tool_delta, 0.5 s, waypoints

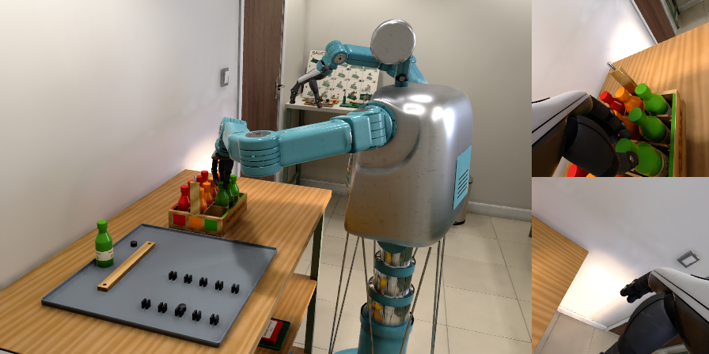R 166 341 1827, 0 100 0, -83 0 55, 96, tips 15 -12 123, 21 106 124, 4 106 125. L -113 522 1403, 1 100 1, 46 0 -89, 16, tips 15 -30 124, 22 -61 125, 4 -62 126. Base. Camera 664, 1 33 94, 100 -4 0

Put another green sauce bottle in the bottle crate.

R500500501 L500500512500500500503t500502500i500499500m500499500 B500500500
